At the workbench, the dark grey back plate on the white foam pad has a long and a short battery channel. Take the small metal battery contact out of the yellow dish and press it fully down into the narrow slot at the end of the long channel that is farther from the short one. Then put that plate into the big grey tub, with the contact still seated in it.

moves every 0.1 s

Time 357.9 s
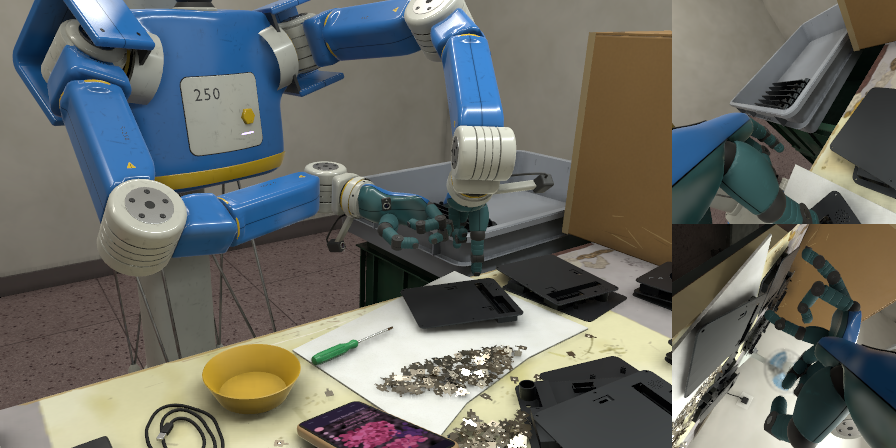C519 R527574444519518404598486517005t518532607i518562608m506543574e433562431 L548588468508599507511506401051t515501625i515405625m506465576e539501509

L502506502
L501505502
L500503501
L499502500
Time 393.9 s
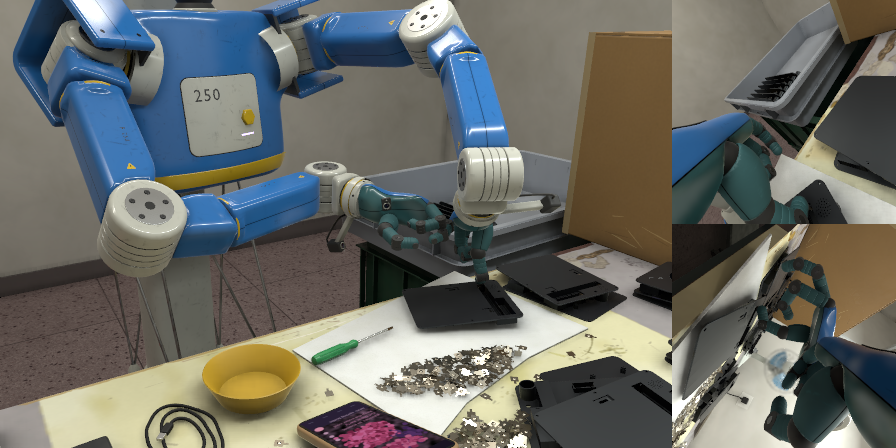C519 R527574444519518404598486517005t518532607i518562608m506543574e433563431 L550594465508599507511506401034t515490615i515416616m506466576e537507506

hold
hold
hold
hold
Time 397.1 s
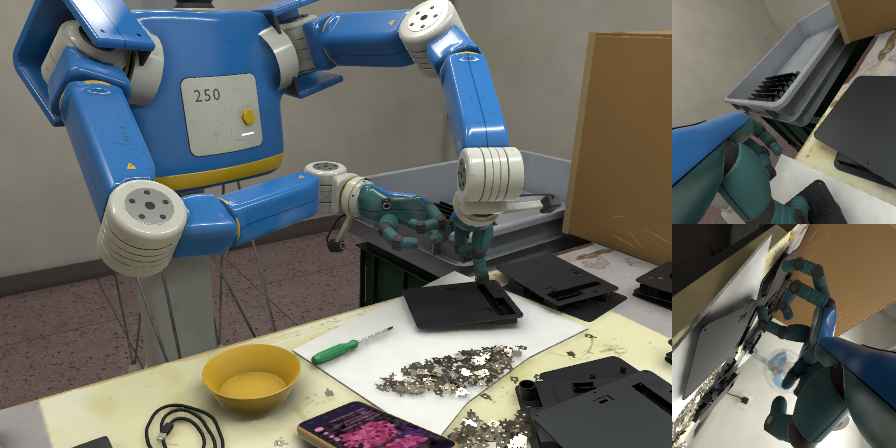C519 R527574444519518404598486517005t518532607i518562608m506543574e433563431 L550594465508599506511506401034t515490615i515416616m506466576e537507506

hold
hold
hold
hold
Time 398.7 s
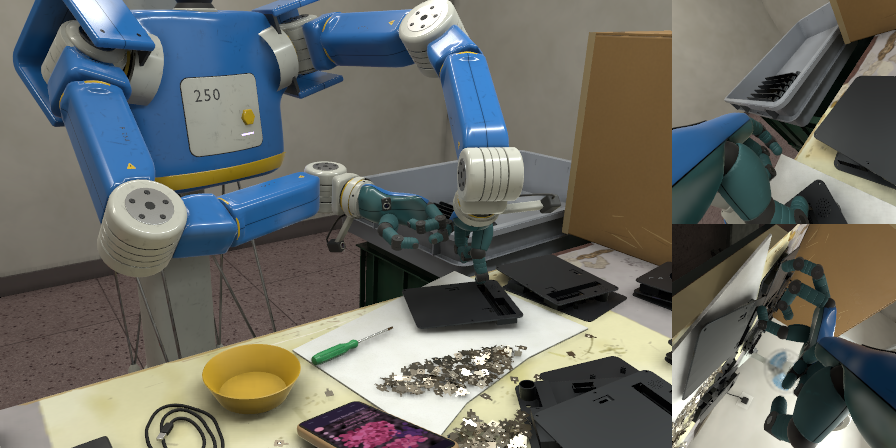C519 R527574444519518404598486517005t518532607i518562608m506543574e433563431 L550594465508599506511506401034t515490615i515416616m506466576e537507506

hold
hold
hold
hold
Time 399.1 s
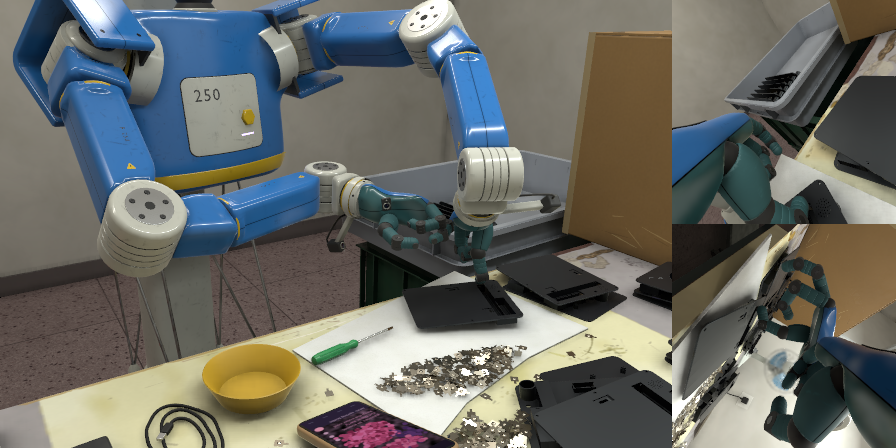C519 R527574444519518404598486517005t518532607i518562608m506543574e433563431 L550594465508599507511506401034t515490615i515416616m506466576e537507506

hold
hold
hold
hold
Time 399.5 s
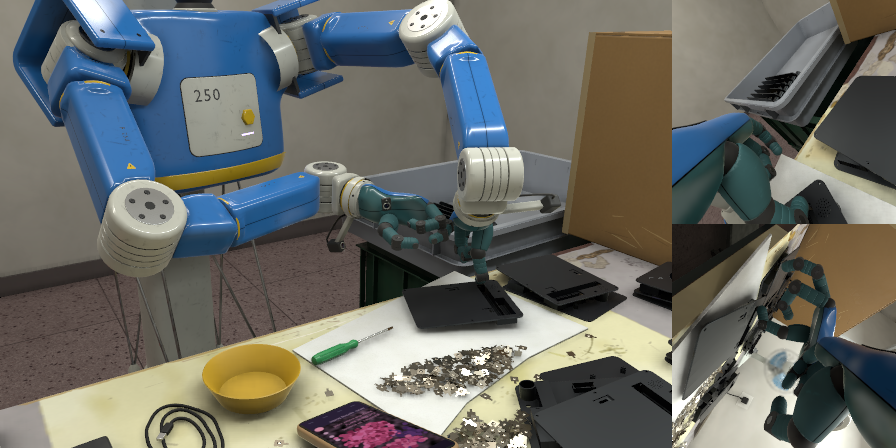C519 R527574444519518404598486517005t518532607i518562608m506543574e433563431 L550594465508599506511506401034t515490615i515416616m506466576e537507506

hold
hold
hold
hold
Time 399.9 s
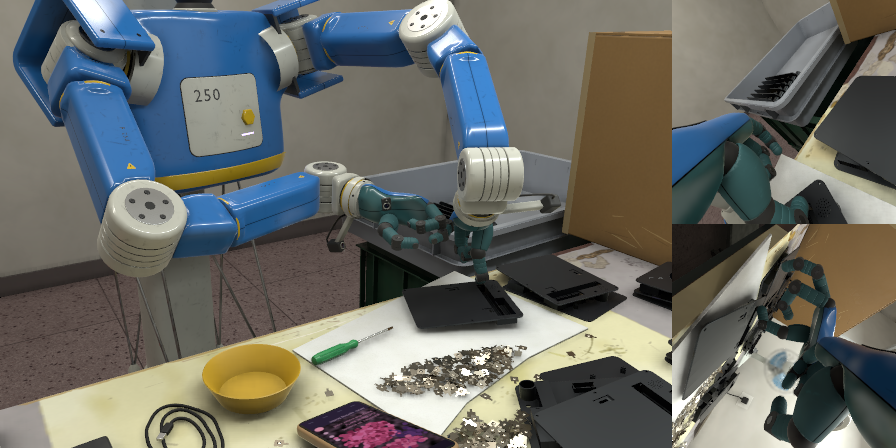C519 R527574444519518404598486517005t518532607i518562608m506543574e433563431 L550594465508599506511506401034t515490615i515416616m506466576e537507506

hold
hold
hold
hold
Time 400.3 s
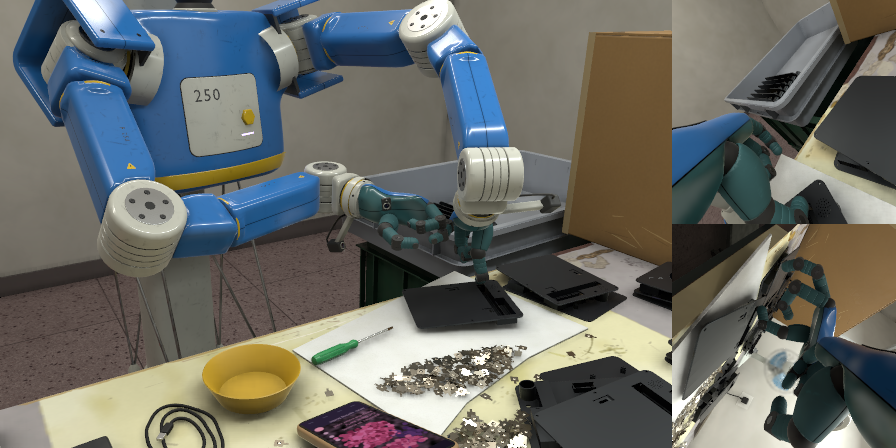C519 R527574444519518404598486517005t518532607i518562608m506543574e433563431 L550594465508599507511506401034t515490615i515416616m506466576e537507506

hold
hold
hold
hold
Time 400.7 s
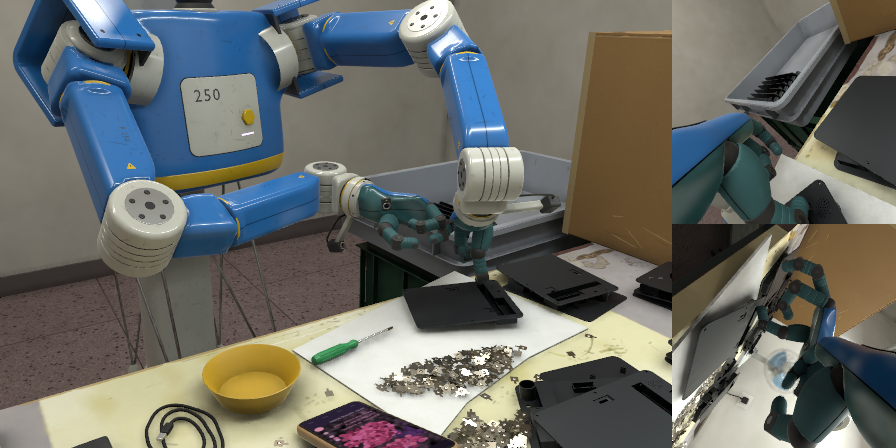C519 R527574444519518404598486517005t518532607i518562608m506543574e433563431 L550594465508599507511506401034t515490615i515416616m506466576e537507506

hold
hold
hold
hold
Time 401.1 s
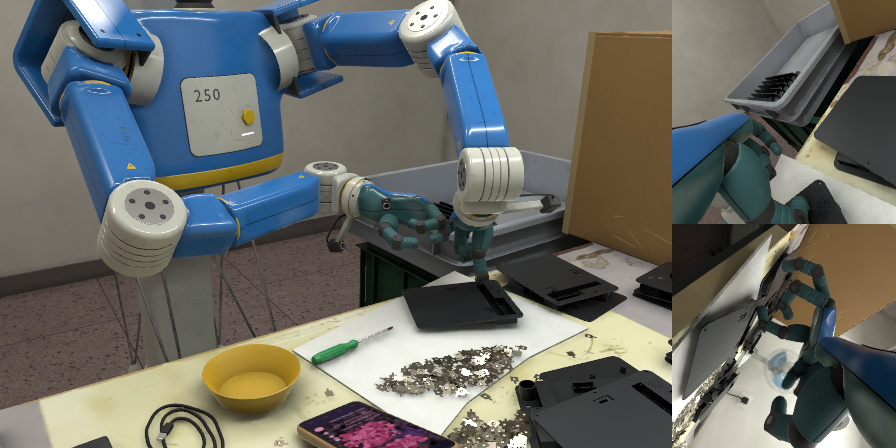C519 R527574444519518404598486517005t518532607i518562608m506543574e433563431 L550594465508599507511506401034t515490615i515416616m506466576e537507506

hold
hold
hold
hold
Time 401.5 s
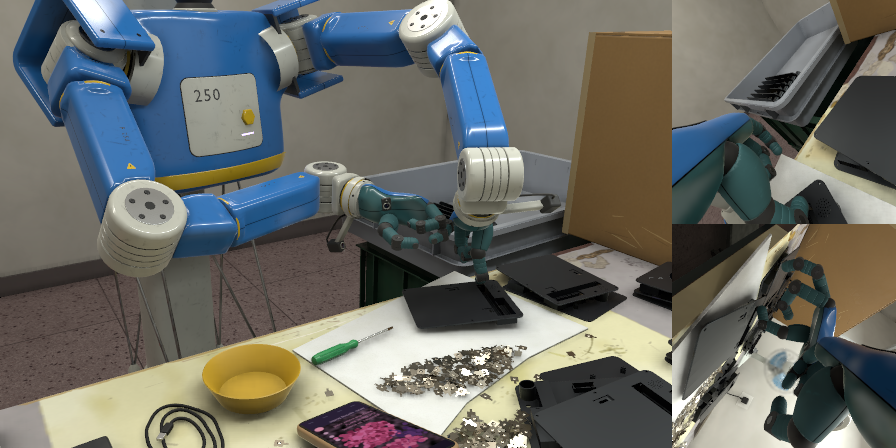C519 R527574444519518404598486517005t518532607i518562608m506543574e433563431 L550594465508599507511506401034t515490615i515416616m506466576e537507506

hold
hold
hold
hold
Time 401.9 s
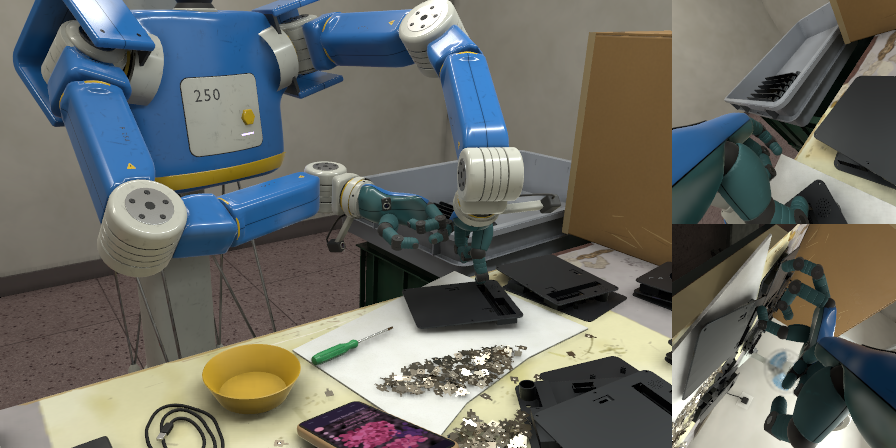C519 R527574444519518404598486517005t518532607i518562608m506543574e433563431 L550594465508599507511506401034t515490615i515416616m506466576e537507506

hold
L499497501
L499494501
L497491502
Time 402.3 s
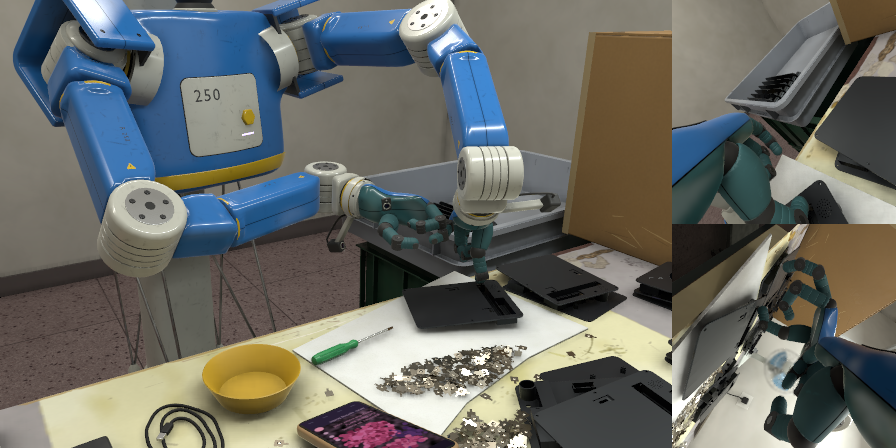C519 R527574444519518404598486517005t518532607i518562608m506543574e433563431 L550593465508599507511506401034t515490615i515416616m506466576e537507506

L496489504
L496489504
L496490504
L497493503
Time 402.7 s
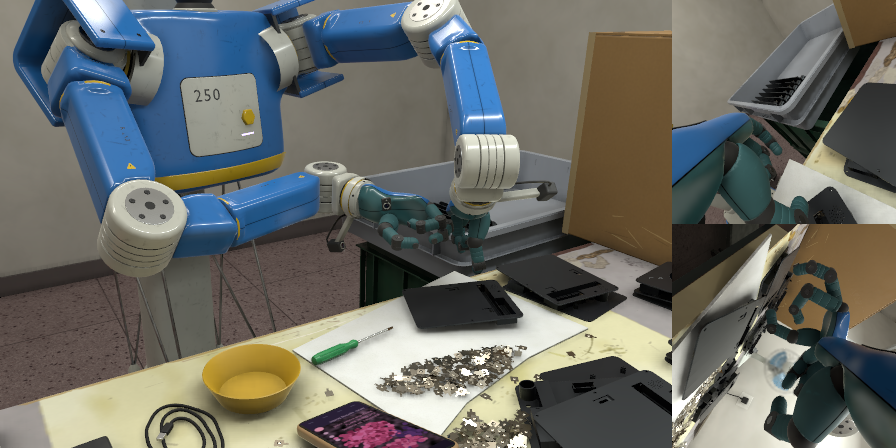C519 R527574444519518404598486517005t518532607i518562608m506543574e433563431 L548589466508599506511506401034t515490615i515416616m506466576e538503508

hold
hold
hold
hold
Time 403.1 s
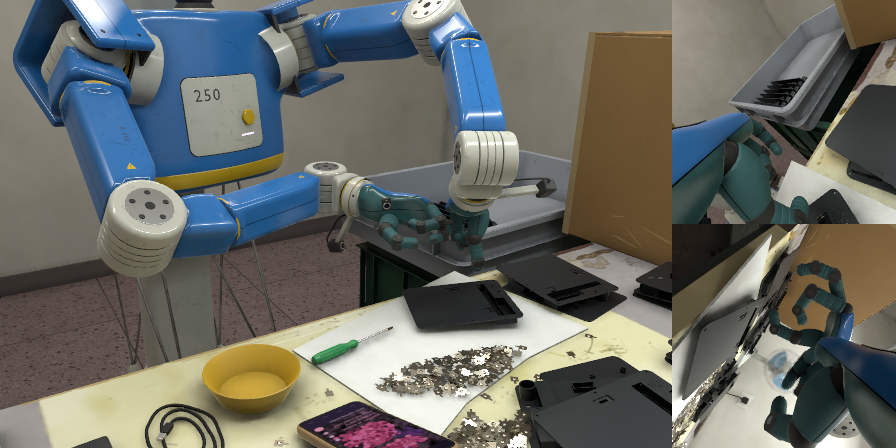C519 R527574444519518404598486517005t518532607i518562608m506543574e433563431 L548589467508599507511506401034t515490615i515416616m506466576e538503508

hold
hold
hold
hold
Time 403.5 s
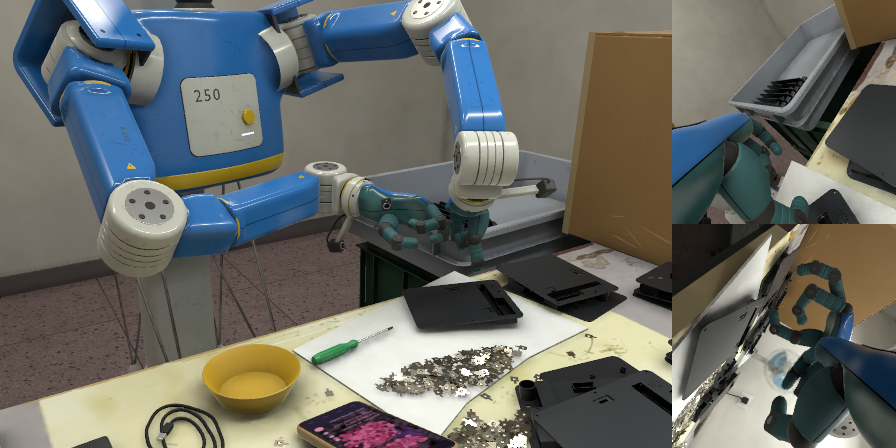C519 R527574444519518404598486517005t518532607i518562608m506543574e433563431 L548589467508599507511506401034t515490615i515416616m506466576e538503508

hold
hold
hold
hold
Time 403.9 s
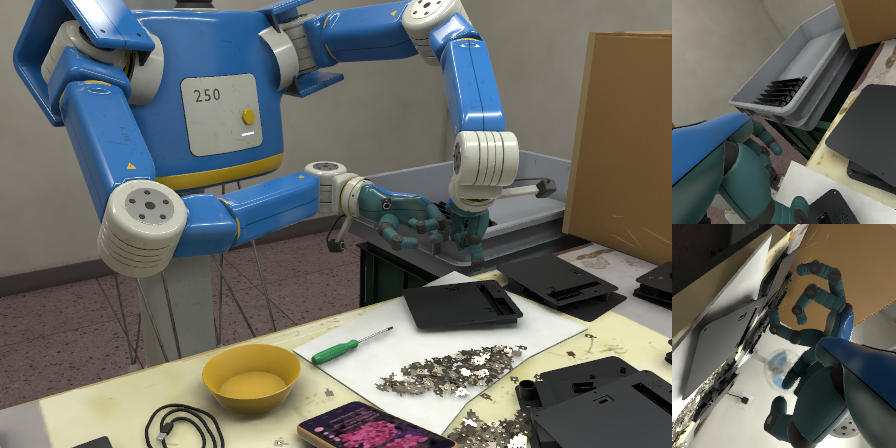C519 R527574444519518404598486517005t518532607i518562608m506543574e433563431 L548589467508599507511506401034t515490615i515416616m506466576e538503508

hold
hold
hold
hold
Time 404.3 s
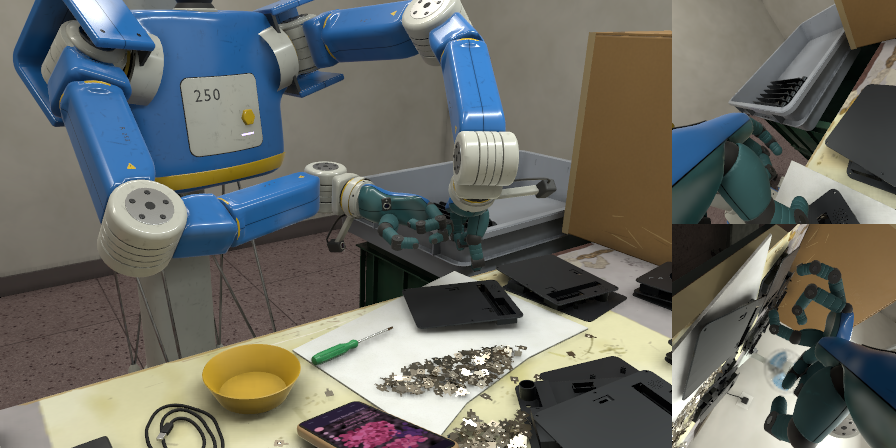C519 R527574444519518404598486517005t518532607i518562608m506543574e433563431 L548589467508599507511506401034t515490615i515416616m506466576e538503508

hold
hold
hold
hold
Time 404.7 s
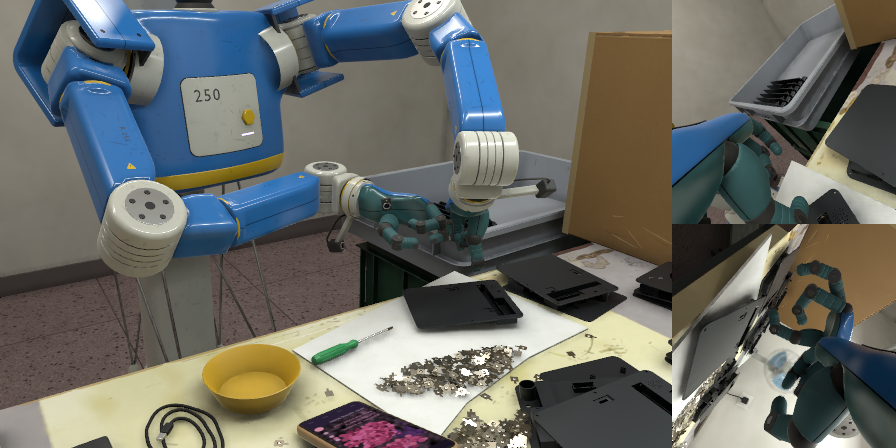C519 R527574444519518404598486517005t518532607i518562608m506543574e433563431 L548589467508599507511506401034t515490615i515416616m506466576e538503508

hold
hold
hold
hold
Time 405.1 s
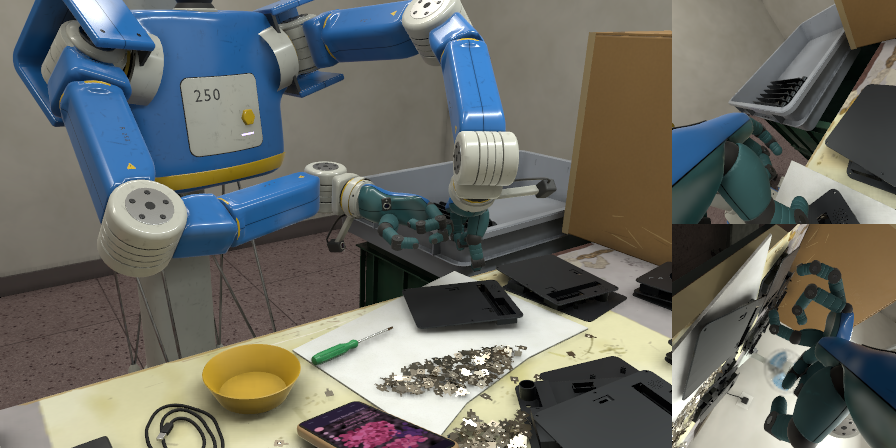C519 R527574444519518404598486517005t518532607i518562608m506543574e433563431 L548589467508599507511506401034t515490615i515416616m506466576e538503508

hold
hold
hold
hold
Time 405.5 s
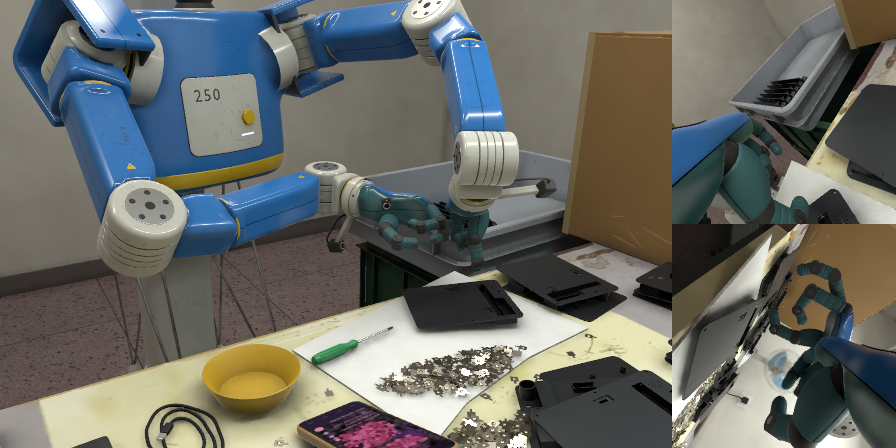C519 R527574444519518404598486517005t518532607i518562608m506543574e433563431 L548589467508599507511506401034t515490615i515416616m506466576e538503508

hold
hold
hold
hold
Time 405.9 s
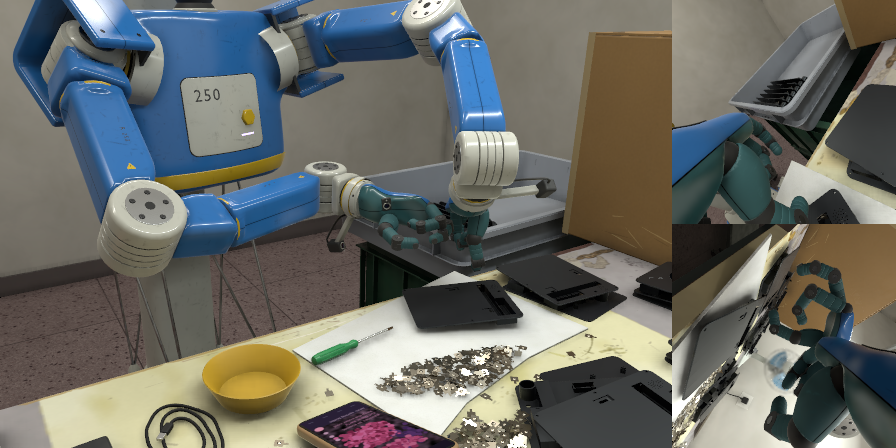C519 R527574444519518404598486517005t518532607i518562608m506543574e433563431 L548589467508599507511506401034t515490615i515416616m506466576e538503508

hold
hold
hold
hold
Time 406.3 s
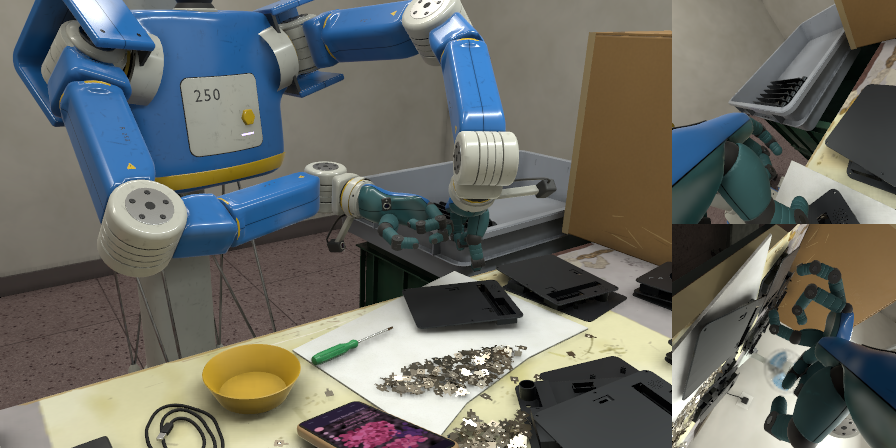C519 R527574444519518404598486517005t518532607i518562608m506543574e433563431 L548589467508599507511506401034t515490615i515416616m506466576e538503508

hold
hold
hold
hold
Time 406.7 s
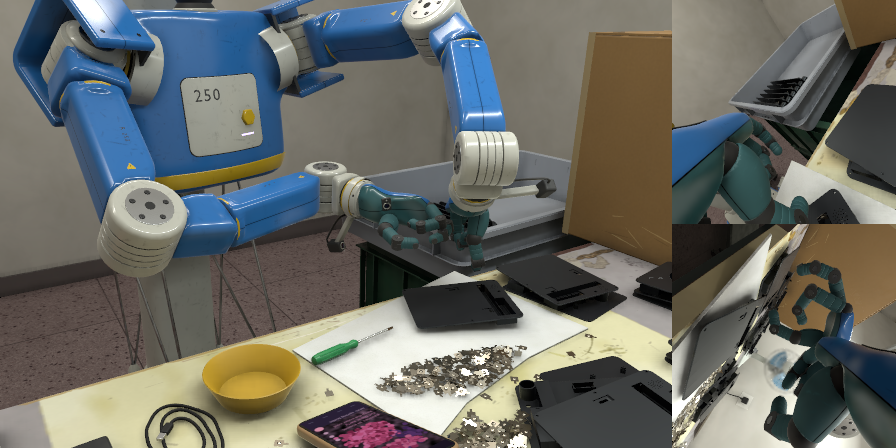C519 R527574444519518404598486517005t518532607i518562608m506543574e433563431 L548589467508599507511506401034t515490615i515416616m506466576e538503508

hold
hold
hold
hold
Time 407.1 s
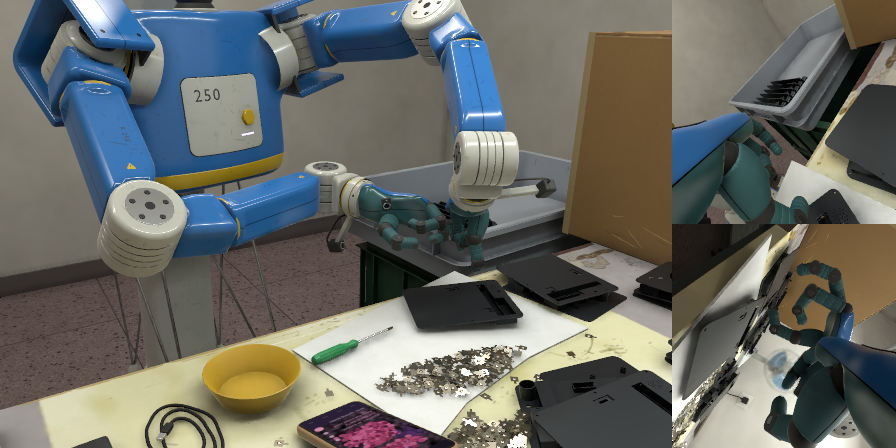C519 R527574444519518404598486517005t518532607i518562608m506543574e433563431 L548589467508599507511506401034t515490615i515416616m506466576e538503508

hold
hold
hold
hold
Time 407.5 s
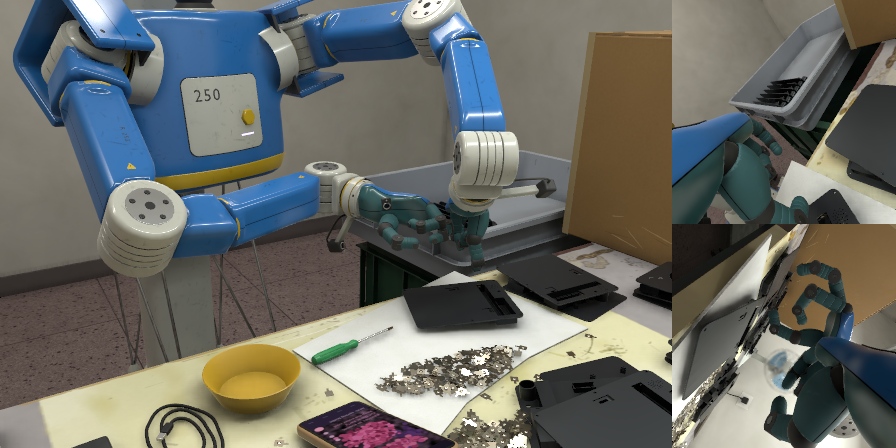C519 R527574444519518404598486517005t518532607i518562608m506543574e433563431 L548589467508599507511506401034t515490615i515416616m506466576e538503508

hold
hold
hold
hold
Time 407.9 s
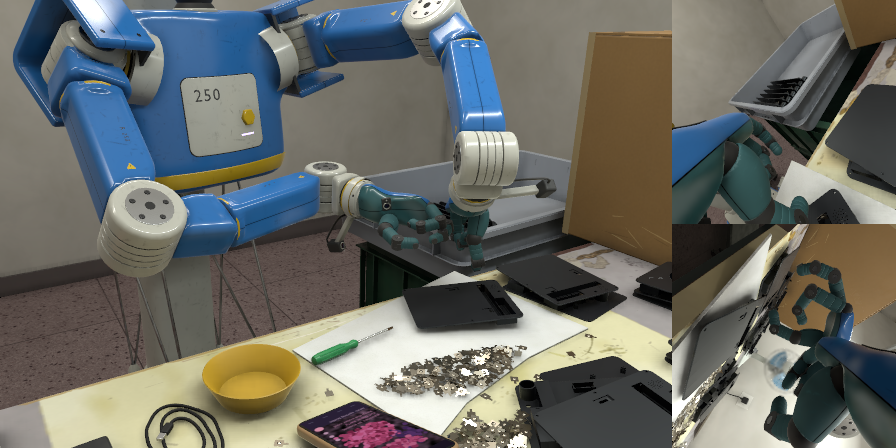C519 R527574444519518404598486517005t518532607i518562608m506543574e433563431 L548589467508599507511506401034t515490615i515416616m506466576e538503508

hold
hold
hold
hold
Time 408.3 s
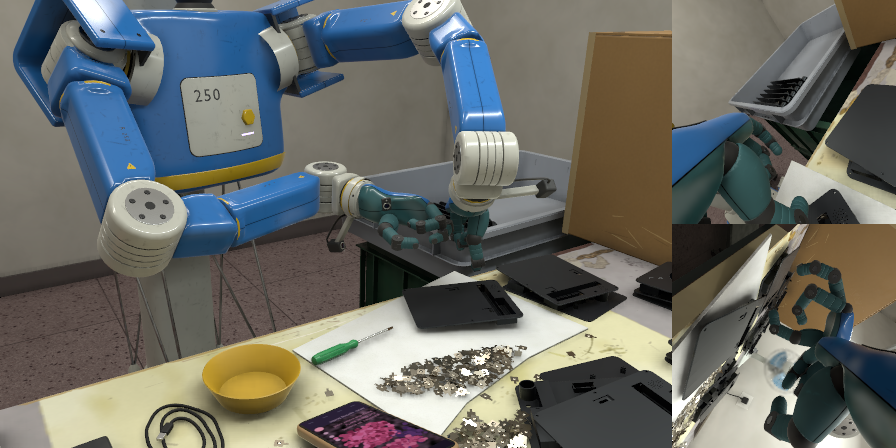C519 R527574444519518404598486517005t518532607i518562608m506543574e433563431 L548589467508599507511506401034t515490615i515416616m506466576e538503508

hold
R502500500504499495500
R504502498507499490500
R506503497510499487500
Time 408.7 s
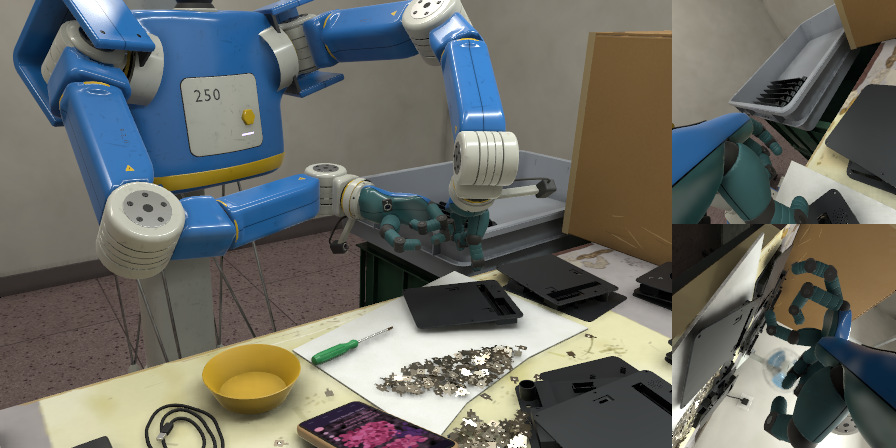C519 R528575443521521405596479517005t518532607i518562608m506543574e432564431 L548589467508599507511506401034t515490615i515416616m506466576e538503508

R506503497510498486500
R507503498511498485500e493506502
R507504497511498485500e494505502
R507504498511498485500
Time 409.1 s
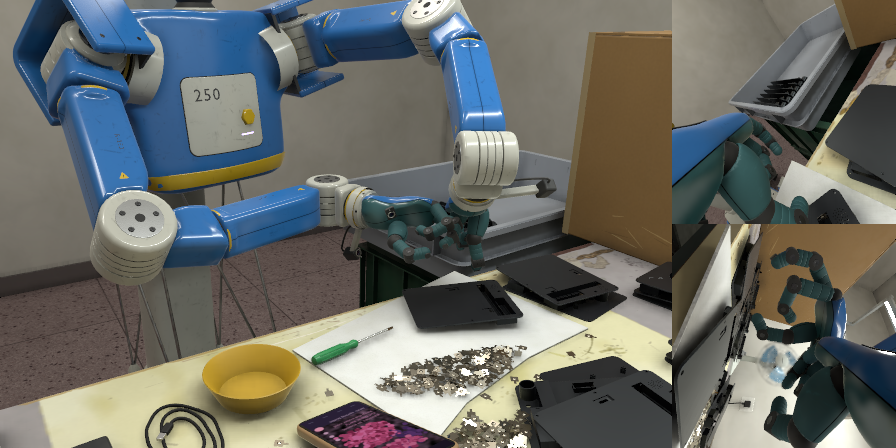C519 R532577442529530409589457514005t518532607i518562608m506543574e430567432 L548589467508599507511506401034t515490615i515416616m506466576e538503508

R506504497511498485500
R506503497510498485500
R506504497510498485500
R507504498511499484500
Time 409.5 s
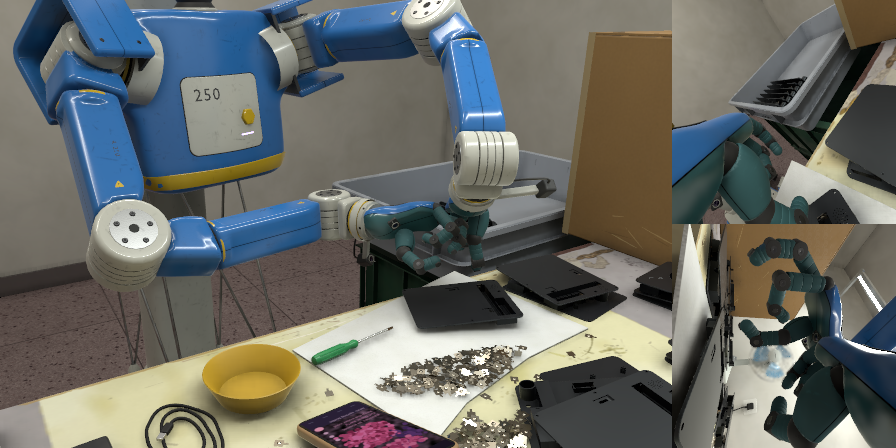C519 R535579441538536415578438509005t518532607i518562608m506543574e427571434 L548589467508599507511506401034t515490615i515416616m506466576e538503508

R507504497511499485500e499506506
R507504497511498485500e500505505
R506504497510498485500e499506506
R506505498511498485500e499507508
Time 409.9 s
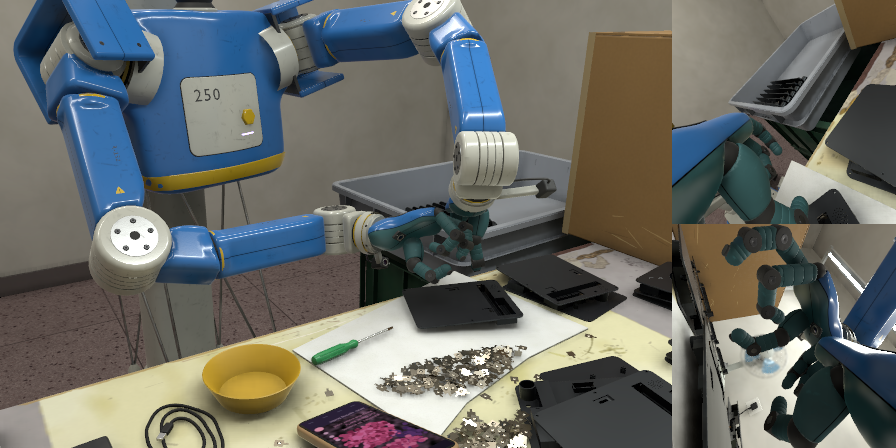C519 R538582440548539421562422499005t518532607i518562608m506543574e426573437 L548589467508599507511506401034t515490615i515416616m506466576e538503508

R506505497511498485500e501506508
R506505497511498484500
R505507497510499485500
R503507498509499487500
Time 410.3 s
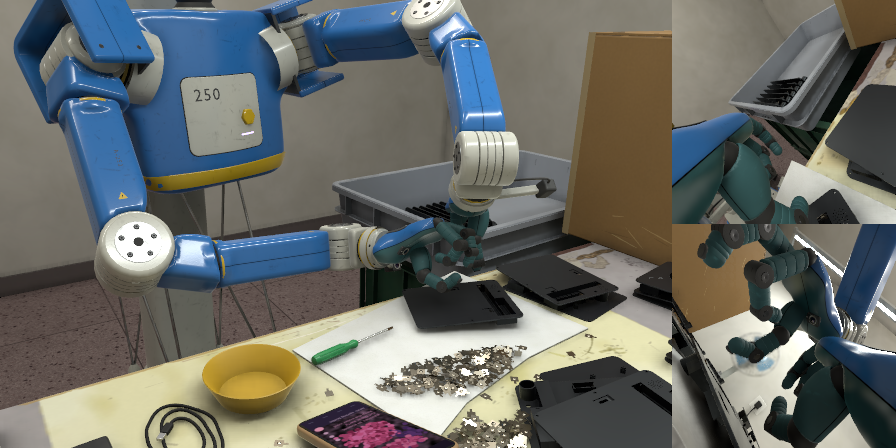C519 R541585439558539428544411488005t518532607i518562608m506543574e426576441 L548589467508599507511506401034t515490615i515416616m506466576e538503508

R502506498508499489500
R501503499505499493500
hold
hold
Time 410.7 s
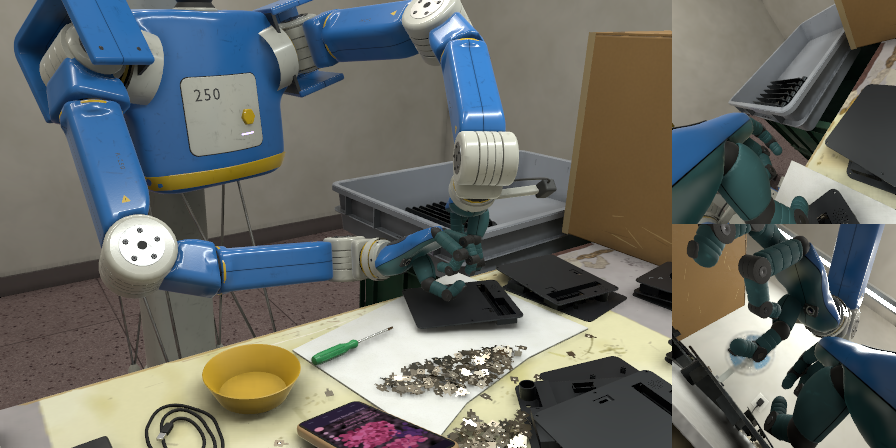C519 R542587438563538432535408482005t518532607i518562608m506543574e427578443 L548589467508599507511506401034t515490615i515416616m506466576e538503508

hold
hold
hold
hold
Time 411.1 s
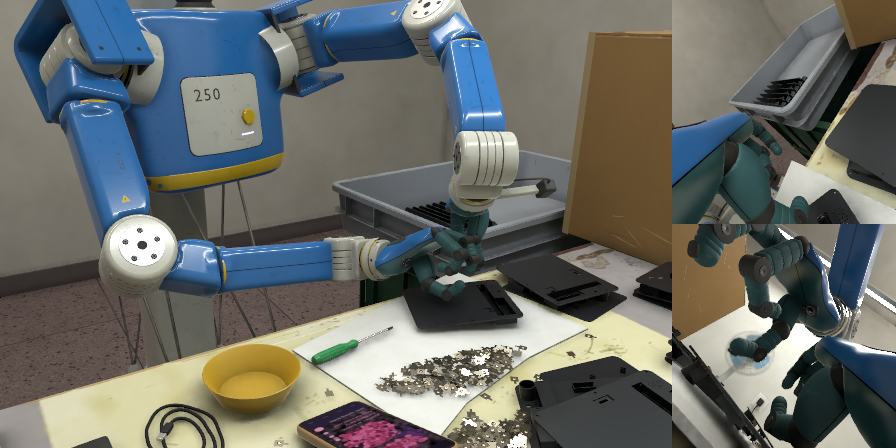C519 R542587438563538432535408482005t518532607i518562608m506543574e427578443 L548589467508599507511506401034t515490615i515416616m506466576e538503508

hold
hold
hold
hold
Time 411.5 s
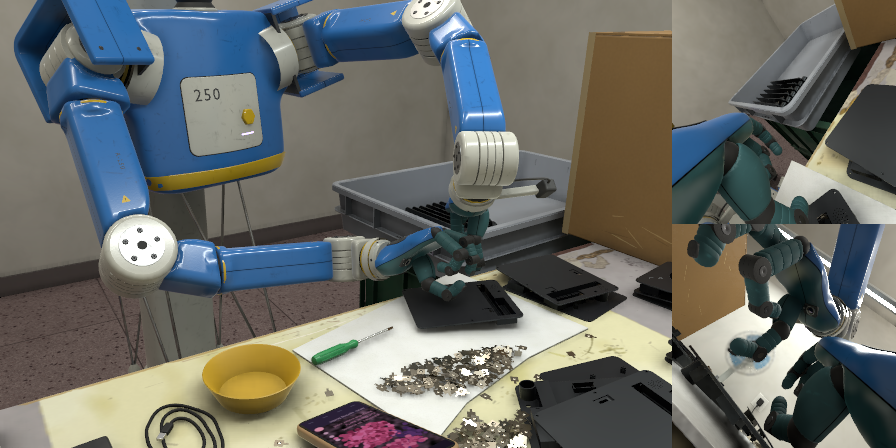C519 R542587438563538432535408482005t518532607i518562608m506543574e427578443 L548589467508599507511506401034t515490615i515416616m506466576e538503508

hold
hold
hold
hold
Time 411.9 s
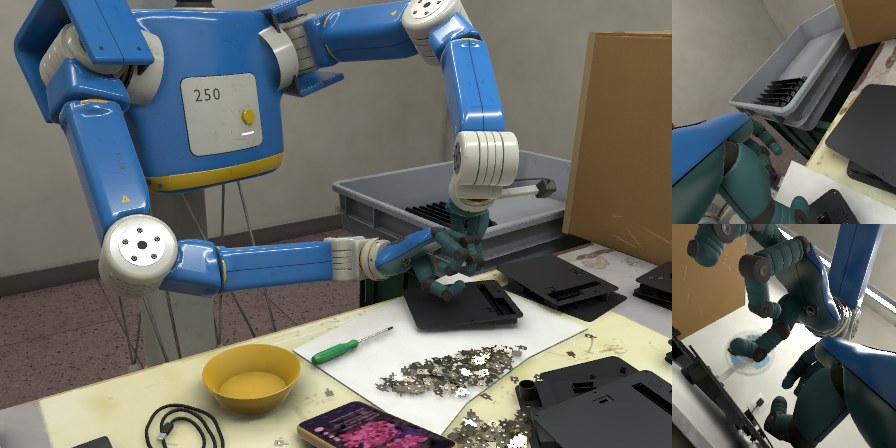C519 R542587438563538432535408482005t518532607i518562608m506543574e427578443 L548589467508599507511506401034t515490615i515416616m506466576e538503508

hold
hold
hold
hold
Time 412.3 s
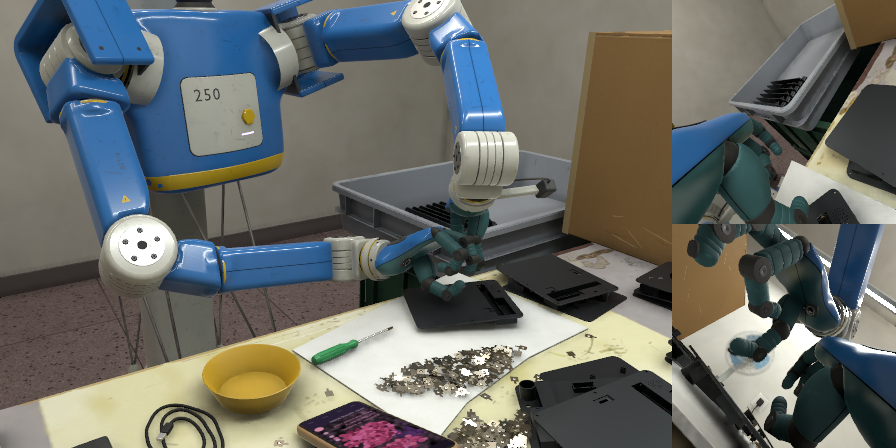C519 R542587438563538432535408482005t518532607i518562608m506543574e427578443 L548589467508599507511506401034t515490615i515416616m506466576e538503508

hold
hold
hold
hold
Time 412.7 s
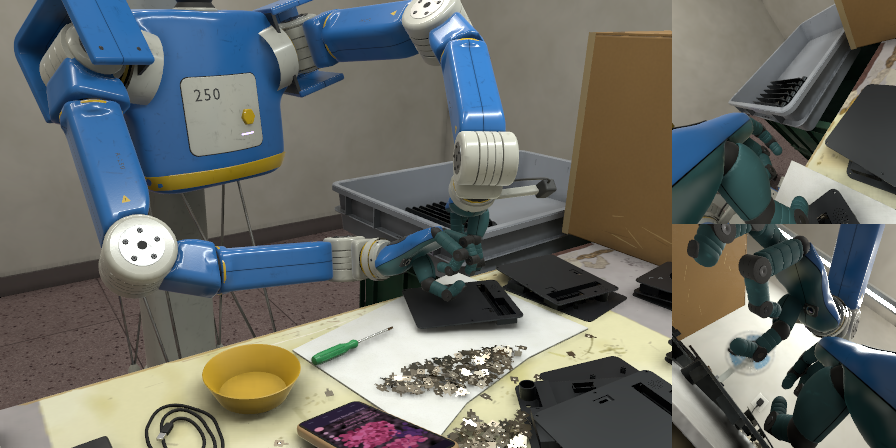C519 R542587438563538432535408482005t518532607i518562608m506543574e427578443 L548589467508599507511506401034t515490615i515416616m506466576e538503508

hold
hold
hold
hold
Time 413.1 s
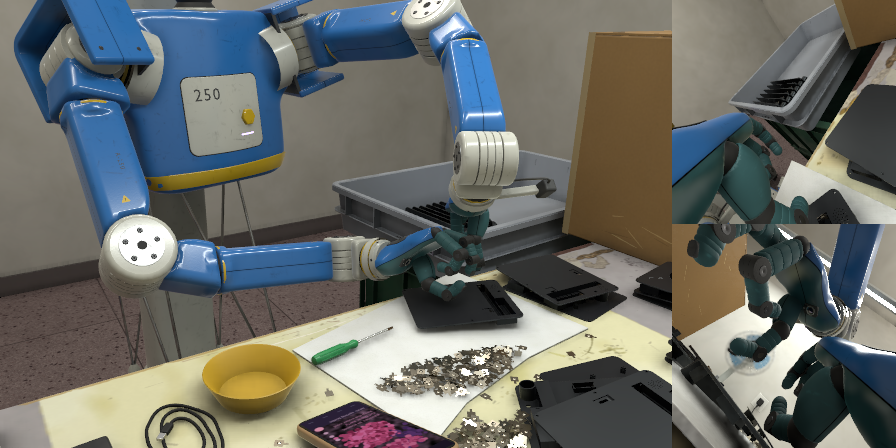C519 R542587438563538432535408482005t518532607i518562608m506543574e427578443 L548589467508599507511506401034t515490615i515416616m506466576e538503508

hold
hold
hold
hold
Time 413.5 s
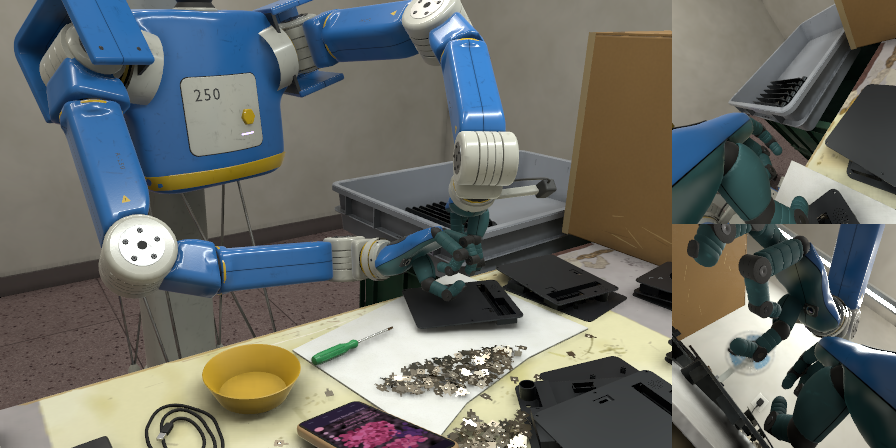C519 R542587438563538432535408482005t518532607i518562608m506543574e427578443 L548589467508599507511506401034t515490615i515416616m506466576e538503508

hold
hold
hold
hold
